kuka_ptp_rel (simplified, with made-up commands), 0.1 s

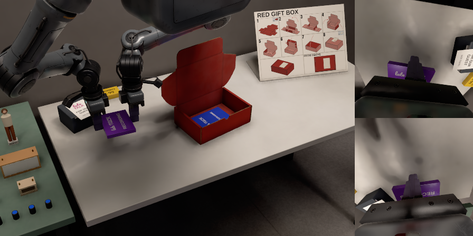R joints 28 11 -77 80 -66 -57 64, 273 14 120, 0 2 -100, -96 27 1, 0. L joints 27 32 -70 91 -64 -48 21, 309 137 122, -1 -3 -100, 96 -27 0, 0. Torso joints 687. Base. Camera -827 679 1045, 64 -50 -59, -62 -78 -1

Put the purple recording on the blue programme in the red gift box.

R: PTP_REL {A1 -0.03, A2 -0.09, A3 -0.03, A4 -0.05, A5 0.05, A6 -0.01, A7 0.00}
L: PTP_REL {A1 -0.04, A2 0.12, A3 0.00, A4 0.09, A5 0.00, A6 0.00, A7 0.01}
SET_base({forward -2.0, left -1.2, turn_left 0.04})
